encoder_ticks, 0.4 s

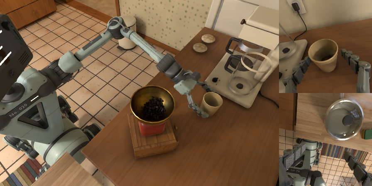R joints 163 25 -137 71 -32 110 -152, 467 -215 1115, 0 0 -100, 0 -100 0, 116. L joints -39 116 43 89 -102 38 -142, 735 465 939, 86 9 -50, 10 -99 0, 98. Torso joints 163. Camera 765 -2 1537, -39 46 -80, 78 63 -2
3904,2336,488,2852,1683,3304,318,116,1610,3368,2541,3063,883,2485,436,98,163

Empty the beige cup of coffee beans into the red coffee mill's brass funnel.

3904,2336,488,2852,1683,3304,318,116,1723,3260,2557,3193,851,2613,426,116,163
